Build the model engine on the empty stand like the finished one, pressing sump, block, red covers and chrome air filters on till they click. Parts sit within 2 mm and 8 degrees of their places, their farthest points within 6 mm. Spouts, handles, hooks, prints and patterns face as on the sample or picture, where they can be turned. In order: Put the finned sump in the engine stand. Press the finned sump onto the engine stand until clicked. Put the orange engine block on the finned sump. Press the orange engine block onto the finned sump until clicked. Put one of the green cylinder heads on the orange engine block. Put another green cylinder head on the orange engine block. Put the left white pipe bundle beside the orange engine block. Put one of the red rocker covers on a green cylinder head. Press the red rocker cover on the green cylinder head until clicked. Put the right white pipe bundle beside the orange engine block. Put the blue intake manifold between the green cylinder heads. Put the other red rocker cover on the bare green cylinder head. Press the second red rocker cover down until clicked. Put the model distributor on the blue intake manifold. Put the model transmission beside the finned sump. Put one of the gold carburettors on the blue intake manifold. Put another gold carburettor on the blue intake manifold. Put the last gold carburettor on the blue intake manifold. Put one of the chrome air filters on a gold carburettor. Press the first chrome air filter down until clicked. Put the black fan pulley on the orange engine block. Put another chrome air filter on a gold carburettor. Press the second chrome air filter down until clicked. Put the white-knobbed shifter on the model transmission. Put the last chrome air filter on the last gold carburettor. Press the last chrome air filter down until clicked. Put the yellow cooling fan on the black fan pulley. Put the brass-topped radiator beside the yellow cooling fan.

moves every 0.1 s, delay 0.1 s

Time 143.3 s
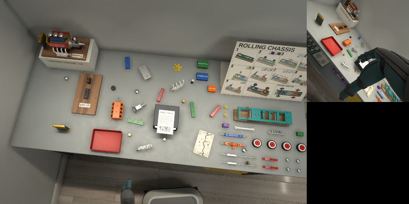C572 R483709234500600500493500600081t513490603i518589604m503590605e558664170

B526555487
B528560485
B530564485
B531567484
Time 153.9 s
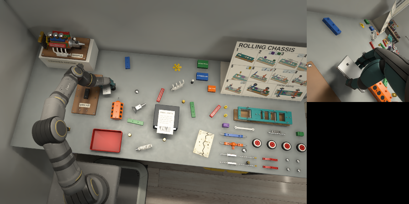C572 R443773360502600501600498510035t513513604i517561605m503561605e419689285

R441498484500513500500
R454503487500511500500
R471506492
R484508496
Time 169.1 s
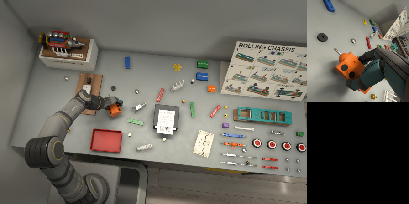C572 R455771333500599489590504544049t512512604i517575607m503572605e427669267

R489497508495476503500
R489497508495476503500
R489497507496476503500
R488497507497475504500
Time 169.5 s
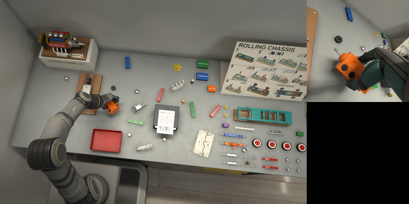C572 R451770335501599483574510566049t512512604i517575607m503572605e430668265

R488497507497475505500
R489497507498475505500
R489497507498475505500
R489497507499475505500
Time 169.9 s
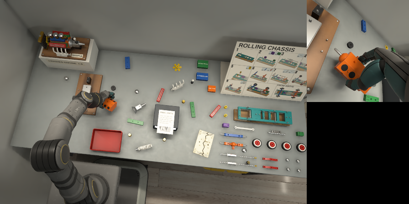C572 R447769337502598480553516584049t512512604i517575607m503572605e433667264

R489497507498475505500
R489498508498475506500
R489497508498475506500
R489497508499475506500
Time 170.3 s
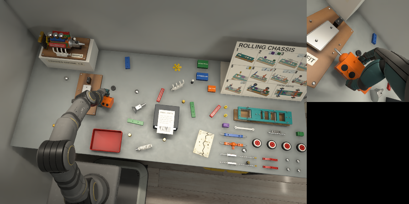C572 R444769339503598479530519593049t512512604i517575607m503572605e438667264

R489497507499477505500t501515498
R492498505500483504500
hold
R499499501500496501500
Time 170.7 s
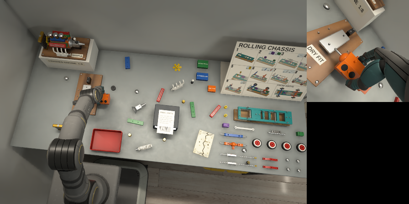C572 R440768342502598478503522598049t513512604i517575607m503572605e444667265

R500499500
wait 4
R501500499
hold
hold
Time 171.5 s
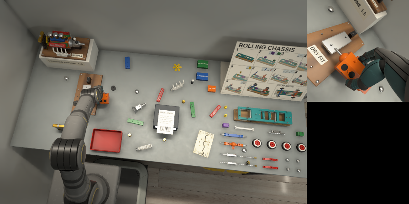C572 R439768342502598478497522598049t513512604i517575607m503572605e445667265

hold
R497499502500492502500
R493498504501484503500
R490497506502478505500
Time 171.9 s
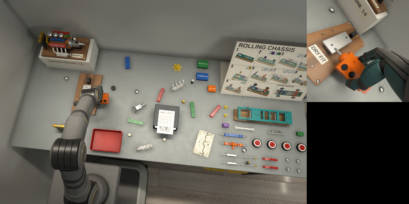C572 R439768342502598478496522597049t513512604i517575607m503572605e445667265

R489497507502476505500
R488497507502476506500
R488497507502475506500
R489497507503475506500
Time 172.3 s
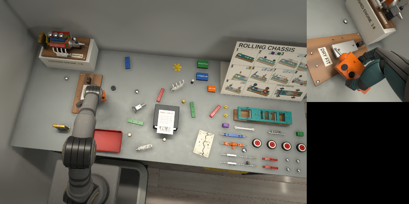C572 R435767344503598481467519593049t513512604i517575607m503572605e452669267

R489497507503475506500
R489497506503475506500t499515498i499497500m501487498
R489497507503475505500
R489497507503475505500
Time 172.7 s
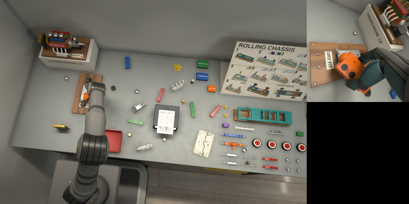C572 R431766346501599484442514580049t513512604i517575607m503572605e461673270

R489497507504476504500
R489497506505476504500
R488497506505476503500
R488498506505475503500
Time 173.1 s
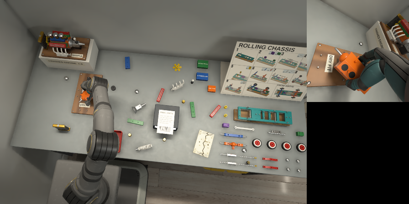C572 R428766348501599489422507562049t513512604i517575607m504572605e467679273

R489498506505475503500
R489498506505475503500e511522514
R489497506505476503500
R489498506505476503500
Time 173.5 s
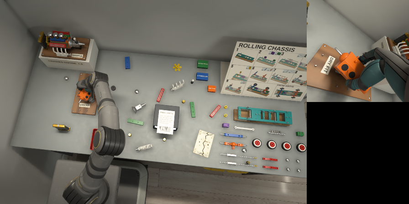C572 R424765350500600494409503541049t513512604i517575607m504572605e471685277

R489499505505477503500
R491503505505479503500
R493507504504484502500
R496509503502490501500
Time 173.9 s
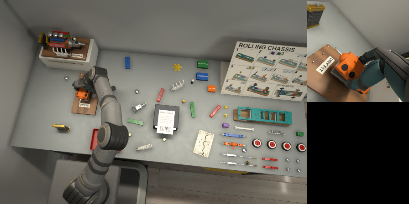C572 R421765352498600499401498516049t513512604i517575607m504572605e472692282

R497509501501494500500
R499506500
hold
hold
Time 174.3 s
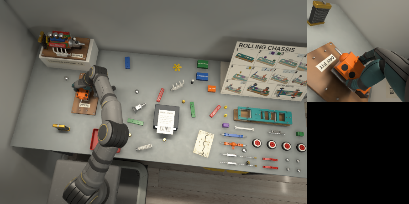C572 R419768353497600501400497506049t513512604i517575607m504572605e472695285

hold
R501500500502502500500
R501500500503502500500
R501501500
hold
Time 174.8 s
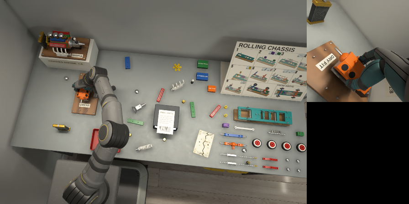C572 R420768353497600503400497507049t513512604i517575607m504572605e472695284

R500501500
R500501500
R500502500
R500503500
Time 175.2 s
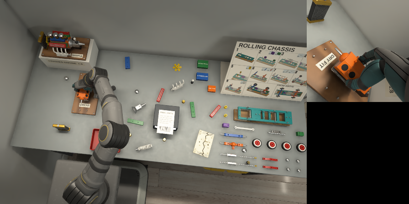C572 R420769353497600504400497507049t513512604i517575607m504572605e472695284

R500504500
R500504500
hold
R500502500
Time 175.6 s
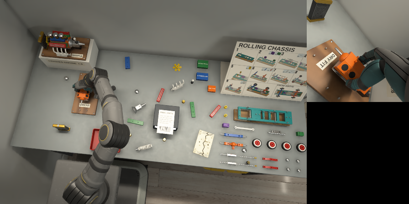C572 R420770353497600504400497507049t513512604i517575607m504572605e472696284

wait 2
Rt499507499i500499500m500494499
R501499500t500499500i500501500m500500501
Rm500501500
Rt500499500i500502500m500502500
Rt500498500i500502500m500502499
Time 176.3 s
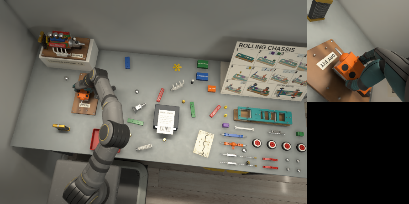C572 R420771353497600504400497507052t513510604i517577607m504574606e472696284

Rt500497500i500503500m500502500
Rt500486500i500508499m500508500
Rt500487500i501508498
Rt500490500i501507498
Ri501502499
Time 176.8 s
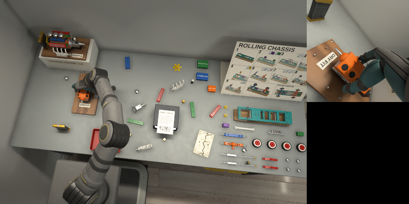C572 R420770353497600504400497507072t513499604i517585606m504581606e472696284

Ri501501500
Ri500501500
Ri500500499
Ri500498499
hold
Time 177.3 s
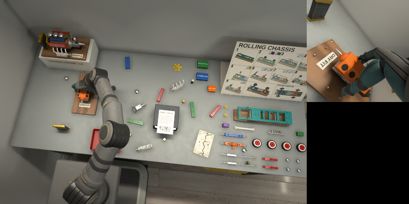C572 R420770353497600504400497507074t513496604i518583606m504582606e472696284

Ri500499500
R500497500
R500493500
R500487500
R501481500
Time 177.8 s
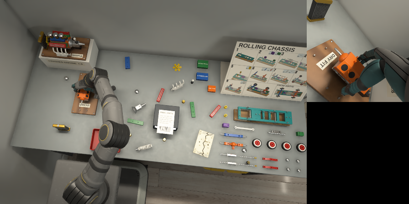C572 R420770353497600504400497507073t513496604i518582605m504582606e472696284

R501478500
R500479500
R500485500
hold
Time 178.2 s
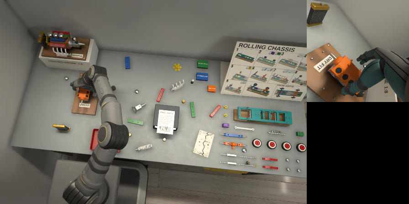C572 R420764353497600504400497507073t513496604i518582606m504582606e472693283

hold
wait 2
Rt500505500i500496500m500496500
R500500499
R500500499499501499500t500505500i500496500m500496500
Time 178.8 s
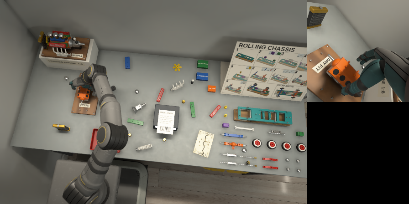C572 R420762353497600504400497507072t513497604i518581606m504582606e472692282

Rt500505500i500496500m500496500
R500499499t500505500i500496500m500495500
R499499499t500505500i500496500
Rt500505500i500496500m500495500
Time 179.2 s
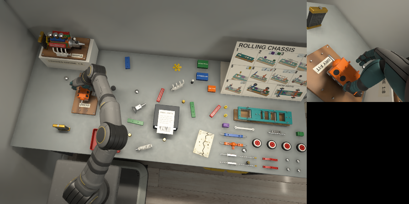C572 R420762353498600503400498508059t513504604i517575606m504576606e471692282

R499500499t500505500i500496500m500495500
Rt500505500i500496500m500495500
R500500499499499500500t500504500i500496500m500495500
R500500499t500504500i500496500m500495500
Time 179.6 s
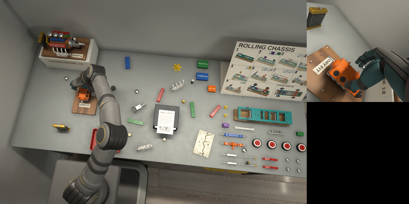C572 R419762353498600503400498508049t513509604i517571606m504570606e471691282

R500500499499500499500t500504500i500496500m500495500
Rt500504500i500495500m500494500
R499500499t500504500i500495500m500494500
Rt500504500i500494500m500494500
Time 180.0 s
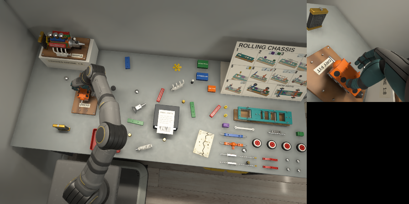C572 R419762352499600502400499508039t513514604i517566606m504564606e471691282

R499499499499500500500t500504500i500494500m500494500
Rt500504500i500494500m500494500
Rt500504500i500494500m500494500
R500500499t500504500i500494500m500494500
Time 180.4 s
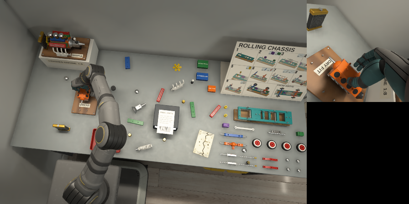C572 R419762352499600501400499508027t513518605i517559606m504557606e470691282

Rt500504500i500494500m500494500
R500500499499500499500t500505500i500494500m500494500
Rt500505500i500494500m500494500
R499500499t500505500i500494500m500494500
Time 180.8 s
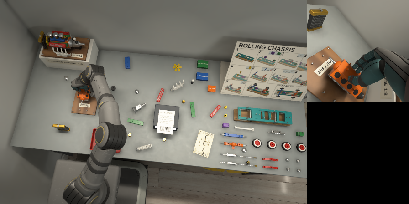C572 R419762352499600501400499508016t513523605i517552606m504550606e470691282

Rt500505500i500493500m500494500
R499503499t500505500i500493499m500495499
R500507500t500505500
R500510500t500505500
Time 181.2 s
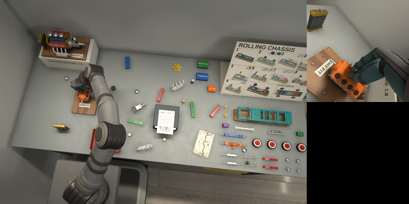C572 R418762352500600500400500508005t513528605i517546606m504544606e470691283

R501511500t500505500
R500513500t499506500
R500517500t500503499
R499519500t500507497i500495498m500498499
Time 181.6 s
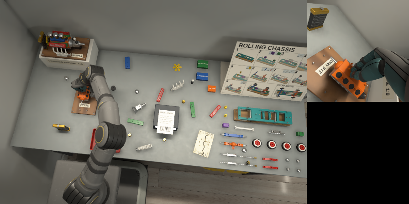C572 R419763351500600500400500508000t513532605i517542605m504542605e470691283

R499519500t501512495i499492497m500496498
R499519500t501515494i499490496m500496498
Rt501514495
R498518501
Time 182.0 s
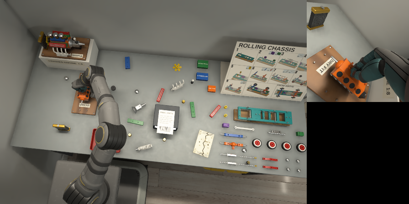C572 R419764351501600501400501508000t513534604i517541605m504539604e470692283

R498516501
R498511501
R498506501
R498498501
R498491501
R498487500
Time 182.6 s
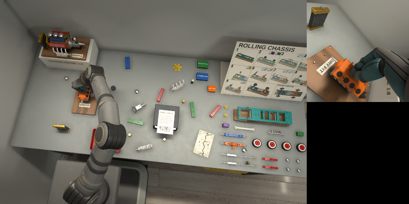C572 R419764351501600500400501508000t513534604i517541605m504539604e470692283

R500485500
hold
R501495500
hold
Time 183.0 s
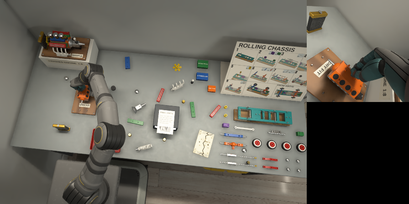C572 R418760352500600500400500508000t512535604i517541605m504539604e470690282

hold
R500500500t501505499i500496499m500500501
Rt501502499i500498499m500501500
Ri500498499m500501500
R501500500t500502499i500498499
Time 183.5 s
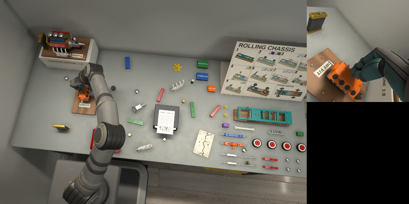C572 R418760352500600500400500508000t512534604i518542605m504540605e470690282

R504499498500502500500t500497500i501505501m500507501
R508499496500505500500t500486501i501516502m500514501
R516499491500511500500t500479500i501521501m500523501
R523499487500516500500t500481500i499520499
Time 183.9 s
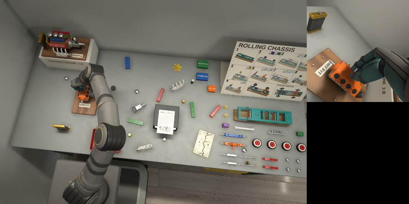C572 R420760351500600500401500511010t512527605i519550607m503549605e470689281

R530500484500521500500m500513500
R533502482500523500500t500495500m500506500
R535503481500525500500
R535503480499525500500
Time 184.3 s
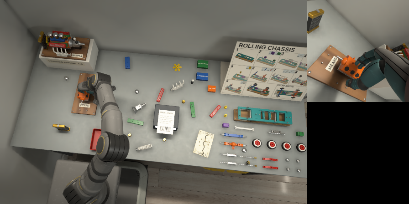C572 R429760346500600500406500533041t512512604i518566605m503565605e474683272

R536503480499525500500
R536503480499525500500
R536503480500525500500
R536503480500525500500
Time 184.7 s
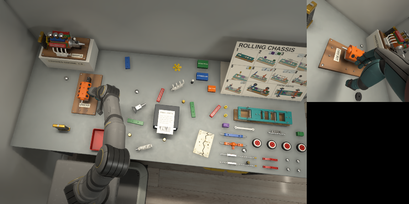C572 R440761340500600500419500558042t512512604i518566605m503566605e476676261

R536503481500525500500
R536503481500525500500
R536503481500525500500
R535503480500525500500
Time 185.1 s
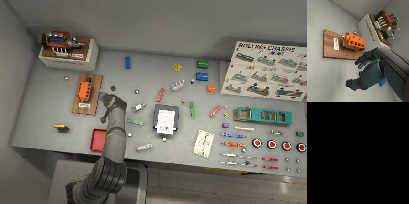C572 R452762333500600500438500578042t512512604i518566605m503566605e474671251

R536503481500525500500
R535503481499525500500
R536503481499525500500
R536503481499525500500
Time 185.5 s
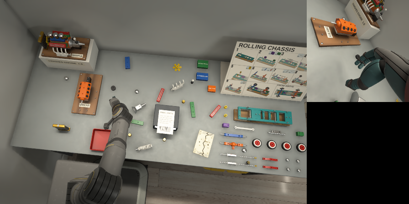C572 R463763327499600500462500593042t512512604i518566605m503566605e471668243

R536502481500525499500
R535503481500525499500
R533506482500525499500
R531511483500525500500
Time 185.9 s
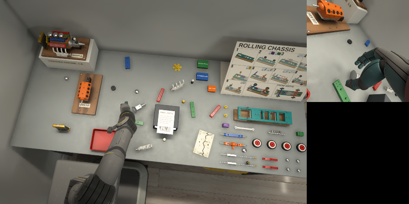C572 R475764321500600500490500599042t512512604i518566605m503566605e467666238

R524522487500523500500
R517530491500521500500
R509532496499516500500
R504527498499510500500
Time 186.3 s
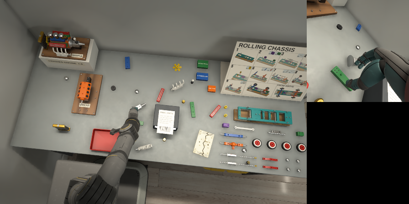C572 R482771317500600500515500599042t512512604i518566605m503566605e468666238

R501518499
R500509500500502499500
hold
hold
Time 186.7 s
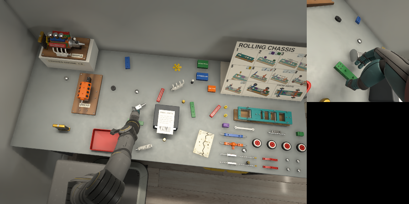C572 R483776316500600500521500598042t512512604i518566605m503566605e473669241

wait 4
R500499501
hold
hold
hold
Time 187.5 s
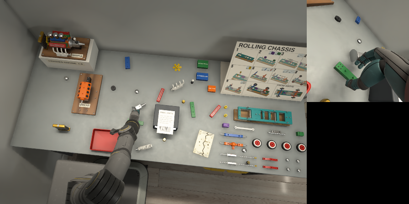C572 R483776317500600500522500598042t512512604i518566605m503566605e473669242

R500508501t500504500i500497500m500497500
R500517501t500506500i500495500m500495500
R500520501m500495500
R500518500t500505500i500495500m500495500
R500511500t500504500i500496500m500494500
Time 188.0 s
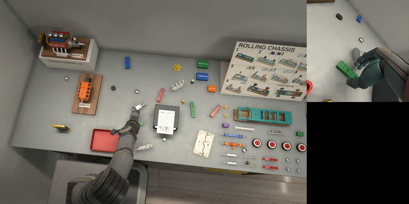C572 R483780317500600500522500598033t512516605i518563605m503562605e477671243

Rt500504500i500496500m500495500
Rt500504500i500496500m500494500
Rt500505500i500496500m500494500
Rt500505500i500496500m500494500
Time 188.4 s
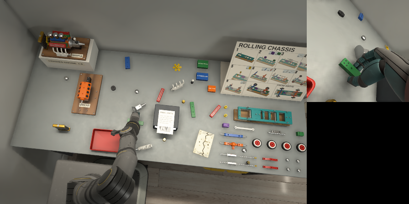C572 R483783317500600500522500598024t513521605i517558605m503556606e479673244

Rt500505500i500496500m500494500
Rt500499500i500496500m500499499
Ri500495500m500500499
Ri500497500
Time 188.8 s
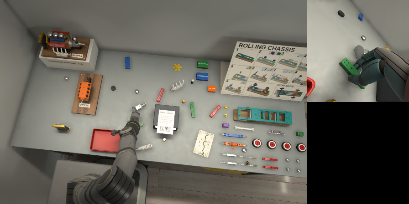C572 R483783317500600500522500598017t513523605i517553605m503551606e479673244

Rt501509498m500496499
Rt501515496i500497498m500494498
Rt501518495i500494497m500494498
R500496501i500493497
